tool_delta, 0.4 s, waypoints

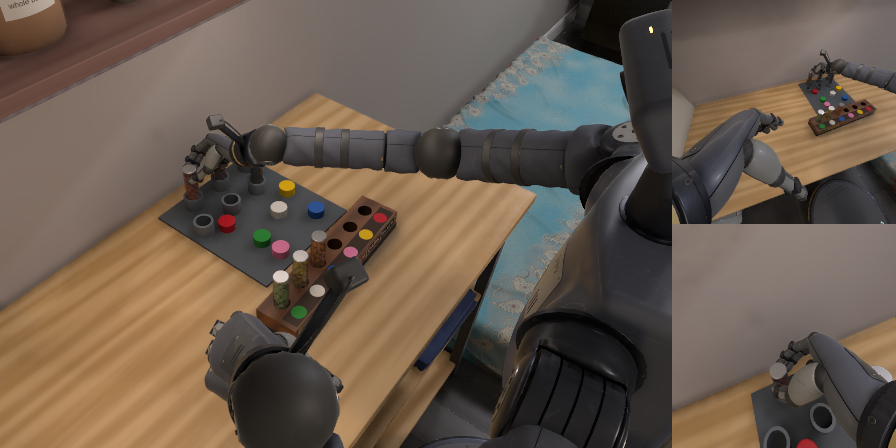R -253 808 930, -67 73 -17, -25 0 97, 24, tips 15 26 124, 24 66 125, 6 65 125, -10 40 66, -21 39 59. L -24 544 340, 36 86 37, 81 -8 -58, 96, tips 15 12 123, 21 -106 124, 4 -106 125, -13 -107 122, -28 -104 102. Base. Camera 907, 4 71 70, 100 -5 0

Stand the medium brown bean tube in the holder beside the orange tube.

R504500496500500500484t500507499i499496499m500497499r500500495l500500496 L500500500 B500500500
